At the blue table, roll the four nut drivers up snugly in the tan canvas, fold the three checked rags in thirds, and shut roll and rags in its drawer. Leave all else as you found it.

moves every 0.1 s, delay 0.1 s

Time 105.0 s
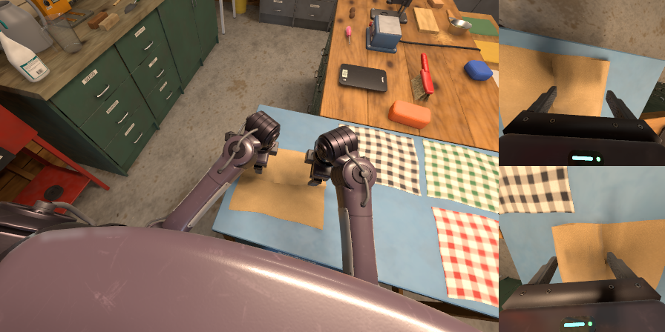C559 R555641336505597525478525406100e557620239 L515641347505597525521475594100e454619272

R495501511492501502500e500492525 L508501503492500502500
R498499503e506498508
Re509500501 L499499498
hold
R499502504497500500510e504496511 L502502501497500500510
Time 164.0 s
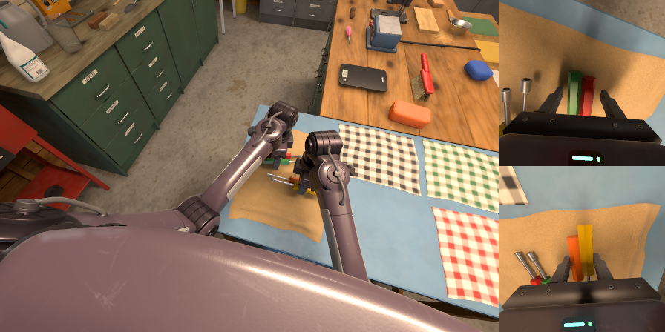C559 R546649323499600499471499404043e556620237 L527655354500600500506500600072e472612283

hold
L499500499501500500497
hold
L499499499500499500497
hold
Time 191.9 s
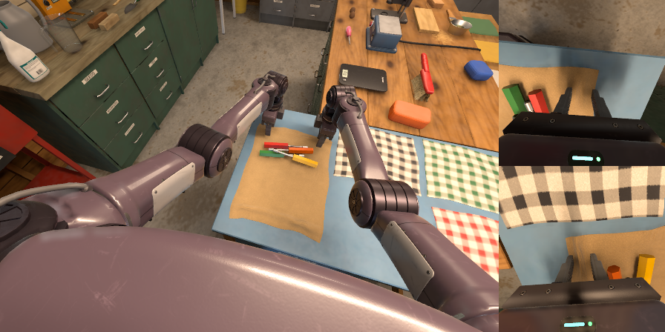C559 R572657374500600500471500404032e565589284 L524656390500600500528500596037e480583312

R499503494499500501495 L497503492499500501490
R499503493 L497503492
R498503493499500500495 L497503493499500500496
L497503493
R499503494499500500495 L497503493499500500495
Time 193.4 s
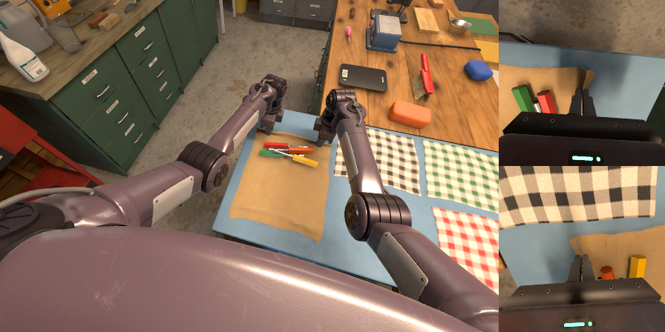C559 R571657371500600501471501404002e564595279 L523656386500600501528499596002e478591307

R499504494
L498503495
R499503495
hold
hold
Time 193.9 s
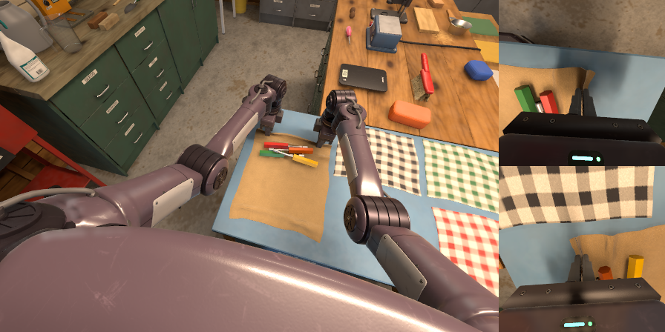C559 R571657370500600501471501404002e564596279 L522656385500600500528500596002e478593306

L498503496
R499499496501500499500 L498500494501500500500
R499495494503500499500 L497495492504500499500
R499491494505500498500 L497491492506500499500
R499489494507500498500 L497490492507500498500
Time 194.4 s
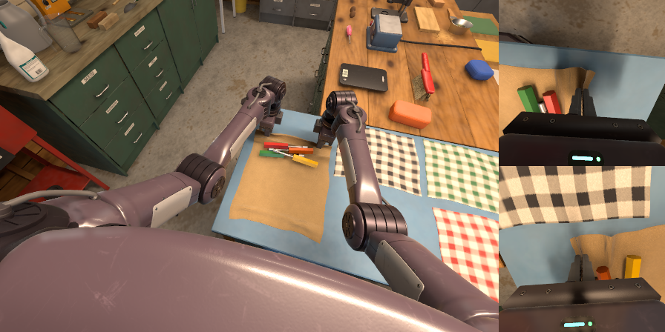C559 R571655368501600504471504404002e563599275 L522655383501600504528495596002e476597302

R499489493507500498500 L497490493507500498500
R498490493507499497500 L498491493508500498500
R498491494508500497500 L498491494508500498500
R498492493508500498500 L498492494508500498500
R498492492508500498500 L498492493508500497500
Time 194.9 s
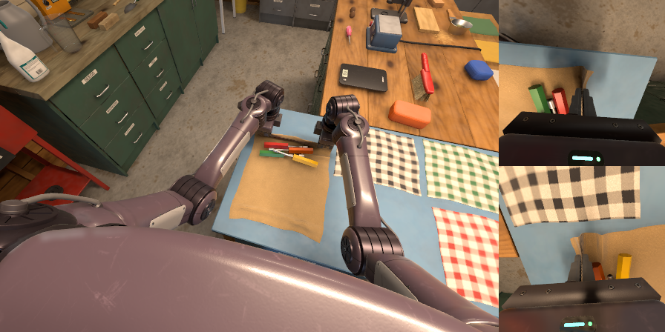C559 R570650366505598517472518406002e564607266 L521651380504598517528482594002e470606294

R498493492508500498500 L497493491508501498500
R498494491508500498500 L496494491508500498500
R497495490508500498500 L497495491507500498500
R497496491507500497500 L497495491507500498500
R498496491507500497500 L498495491508500498500
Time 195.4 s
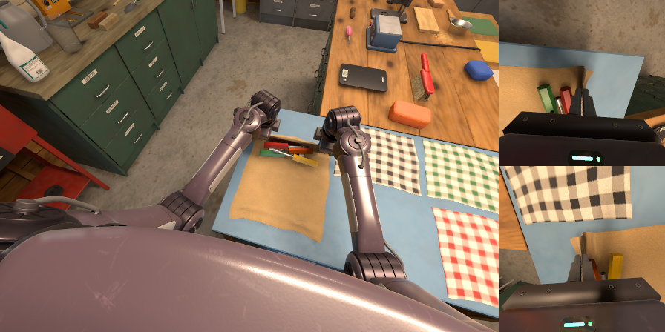C559 R569647361510594533473534410002e565614255 L519647376509594533527466590002e462613286

R498496490508500498500 L497496490507500498500
R497496490508500498500 L496497490507500498500
R497497490507500498500 L497498490507500498500
R497498490506500498500 L497498490507500498500
R497499490506500498500 L497499490507500498500
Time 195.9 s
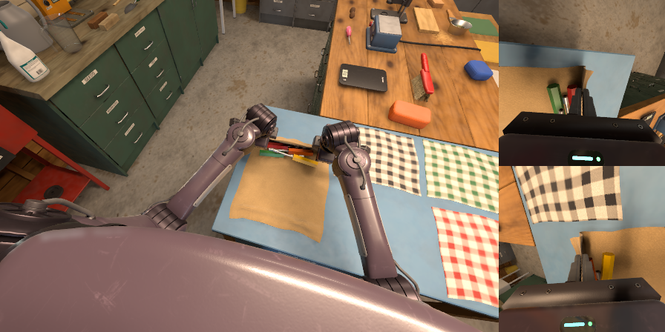C559 R567645356514588545475547416002e571617245 L518645371513588546525452584002e452616281

R497500489507500498500 L497500490506500498500
R497500490507500499500 L497499490506500498500
R497499490506500499500 L497499490506500498500
R498499494 L498499493504501499500
R499500497501500499500 L499500497
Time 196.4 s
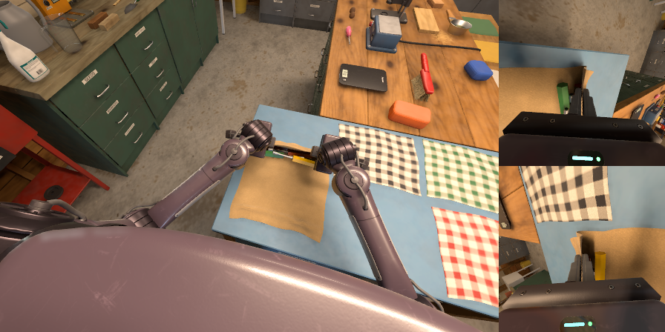C559 R566645352516582555476557421002e579617235 L517645366516582555523443579002e440617278

hold
R500499500
hold
hold
hold
R500500500 L499499498
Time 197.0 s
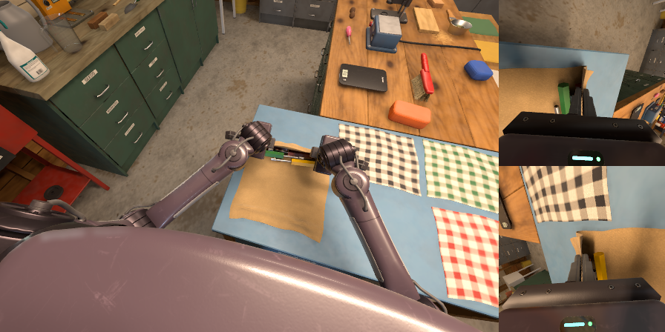C559 R566645351517582555477558422002e580617235 L516645366516581556524442578002e439617278

hold
hold
hold
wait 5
R498499496503500499500 L498499496503499499500
R497500492505500499500 L497499492505499498500
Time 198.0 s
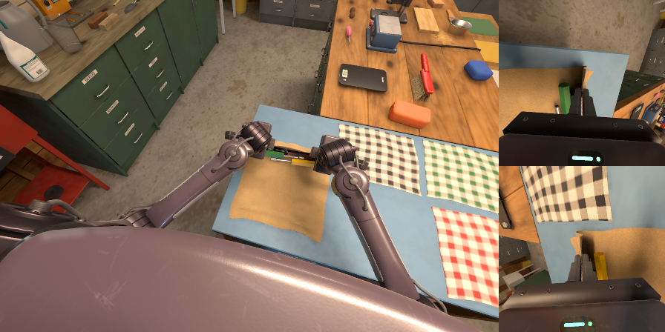C559 R566645352517582555477558422002e580617235 L516645365516582556524442578002e439617278

R497500489506500498500 L497500490506500498500
R497500490506500498500 L498500490506501498500
R497500491506500498500 L498500491506501498500
R497500491506500499500 L497501491506500499500
R497501491505500499500 L497501490505500499500
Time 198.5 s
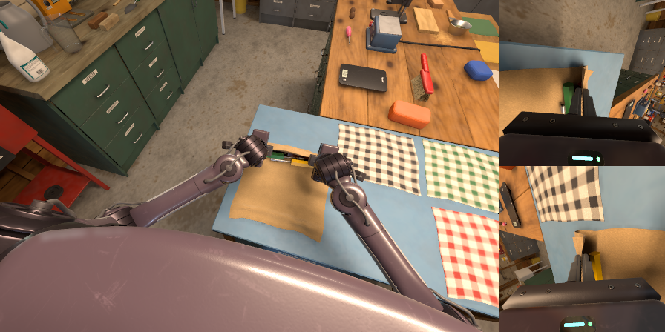C559 R564646347519575564479566428002e591613231 L515646361519575564522433571002e428613279

R497502490504500499500 L497501490504500499500
R497501490505500498500 L498501490505500498500
R497501490505500498500 L497501490505500498500
R497501490505500499500 L497501490505500499500
R497501491504500499500 L497501491504500499500
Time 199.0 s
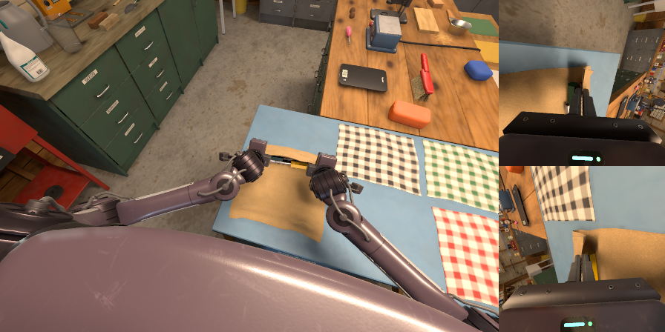C559 R563647342521568570481573435002e600608229 L514647356521568570520427565002e419608284

R499500494
L499499498501500500500
hold
hold
hold
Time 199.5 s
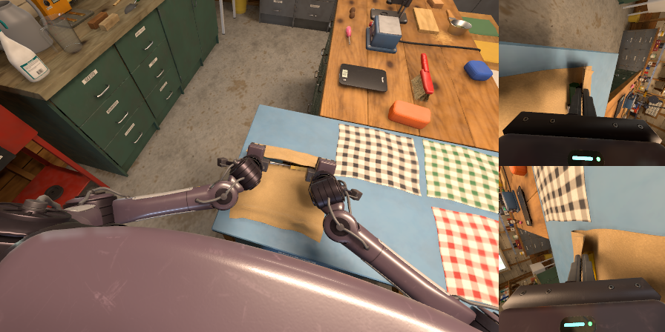C559 R562647340522565572481576437002e603607229 L513647354522565573519424562002e418606285

hold
R499499499501500500510 L500500498500500500510
R499500499501500500506 L500500499500500500506
R500500499
R500499499
hold
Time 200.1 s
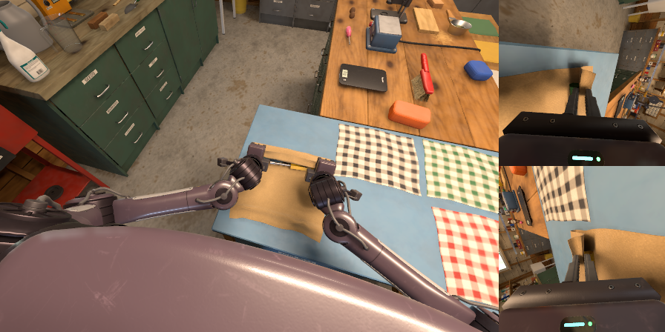C559 R562647340522565573481576438011e603607229 L513647354522565573519424562012e418607285

hold
R499499497 L499499497501500500500
R498499494502500499500 L499499494502500499500
R497499492503500499500 L498499492503500499500
R497499491503500499500 L498499491503500499500
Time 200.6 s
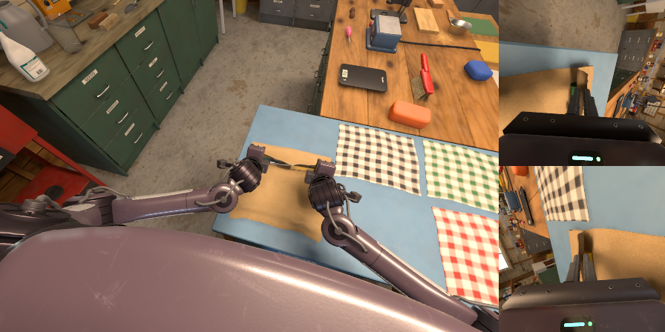C559 R562647339522563574482577439007e603606229 L513647353522564574518423561007e417606286

R497499491503500499500 L498499492502500499500
R497499492503500499500 L498499492502500499500
R497500492502500499500 L498500492503500499500
R497500491502500499500 L498500492503500499500
R498501491502500500500 L498501492
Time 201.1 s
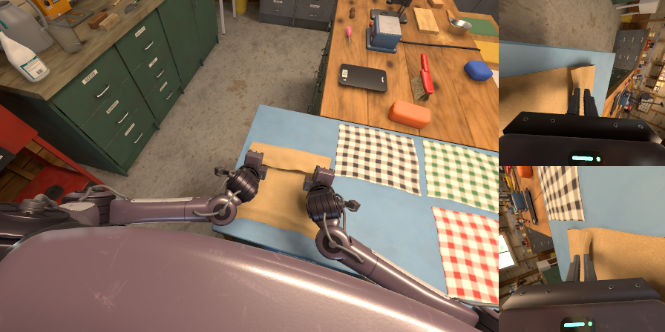C559 R560647334523559577483580443007e605605230 L511647349523559577517420557007e416605287

R498502491502500500500 L498501491502499500500
R497502491 L497502491
R497502491501500499500 L497502492501500500500
R497502492 L498503491
R497503492501500500500 L498503491501500499500
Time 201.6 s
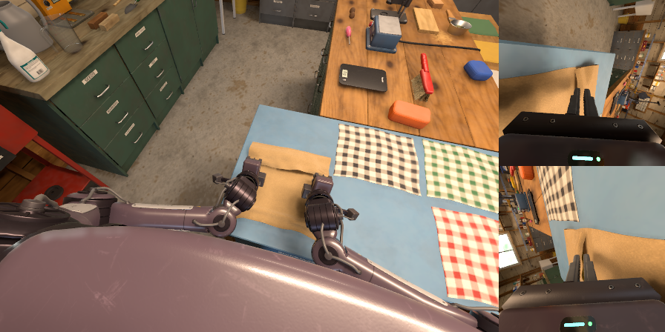C558 R559648330523557579484582445007e605605228 L510648345523557579516418555007e416605286

R498503492501500500500 L498503492
R498502491501500500500 L497502492501500500500
R498502493501500500500 L498501493
L499501496501500500500
hold
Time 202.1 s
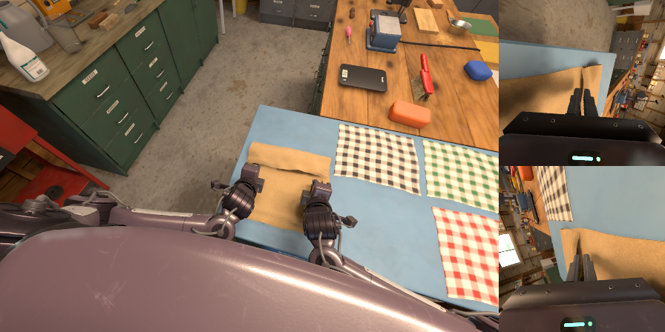C558 R558650326523556580484583447007e604606227 L509650341524556579516417554007e416606285

hold
hold
hold
R499492497494500502517 L500492497493500502516
R497485497487500504531 L501485496486500504530
R496484500484500504500 L502484499485500504500
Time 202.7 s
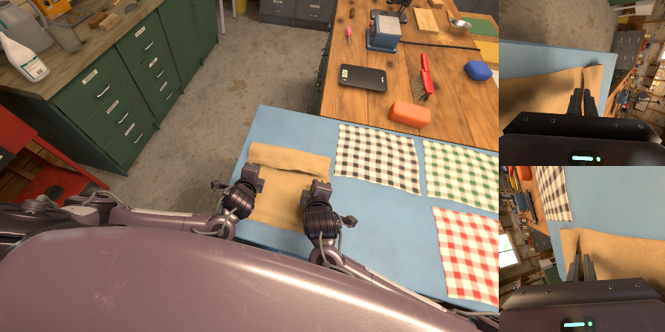C558 R558649326523559577483581444007e605605227 L509649341523559577517420557007e416606285

R496486504484500504540 L505486502485500504540
R496488509485500504540 L507488505485500505540
R498490511485500504540 L507490508485500505540
R498492511485500504529 L508492509485500504529
R498493512485500505525 L508493510485500504526
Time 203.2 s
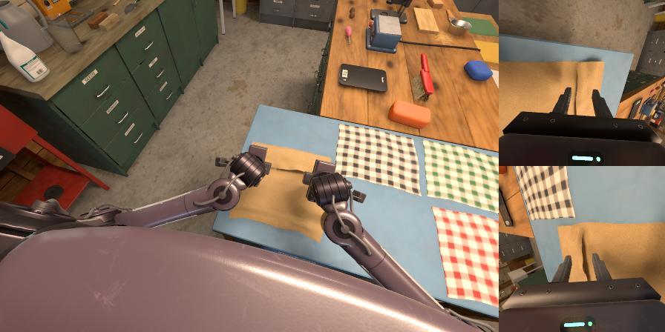C558 R556642330517581556477559422047e593613225 L512642343516581556523441578046e424613276

R497495515485500505500 L509495511485500505500
R496496516485500504508 L510497511485500505532
R496498516485500504500 L511498511485500504500
R496500515485500504509 L511499511485500504512
R496501515485500504500 L511501511485500504500
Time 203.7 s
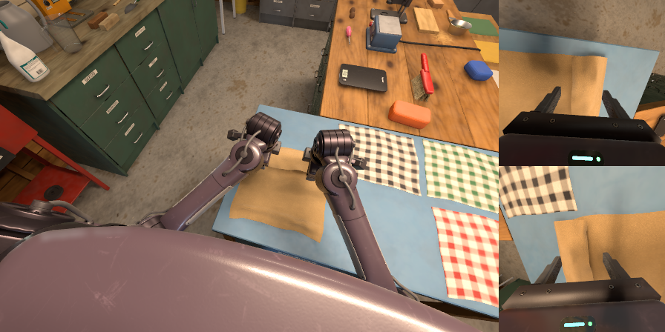C559 R555640338509595529473531409080e569619240 L518640349509595529527470591080e451618275

R496503515485500504506 L511503511485500504506
R496505514486500504500 L510505510486500504500
R497507511489500504500 L508507508488500504500
R498509506494500502500 L505509504
R499509502 L502509501499500500500
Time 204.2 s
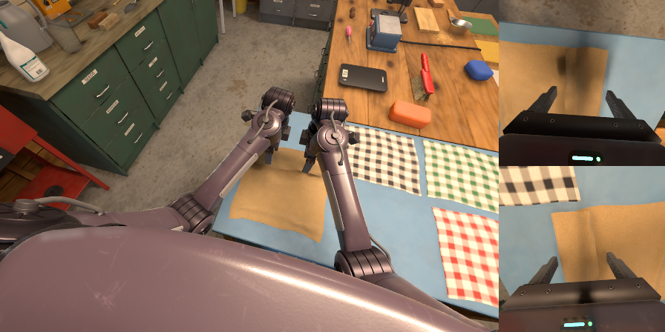C559 R553643346500600502472502404095e559613258 L523643355500600501529499596095e469611285

R499505499 L499505499
L499501499
R500499499500500500500
hold
hold
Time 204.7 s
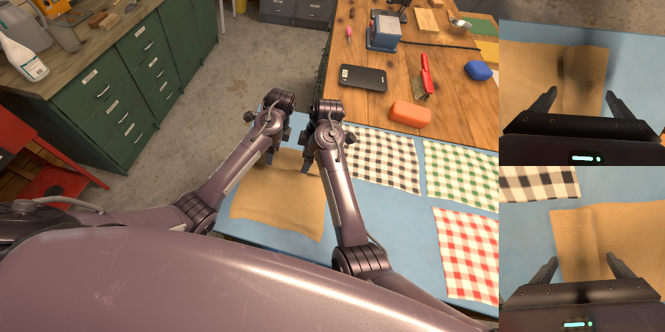C559 R553646347500600500472500404095e559612259 L524645356500600500529500596095e470611286

hold
R501501502 L500501500
R502504505500500500497 L500504502500500500497
R502505506 L501505503
R502505505 L501504503
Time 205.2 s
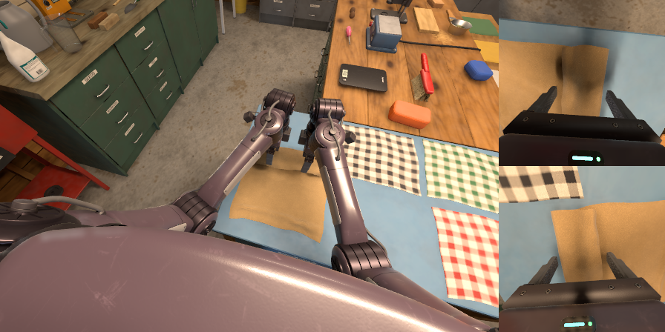C559 R553646348500600500472500404095e559611260 L524647356500600500529500596095e471611286

R501506502 L500505501500500501500
R500507500 L500507500
R500507500 L500508500
R500507500 L499507499
R500508499 L499507499
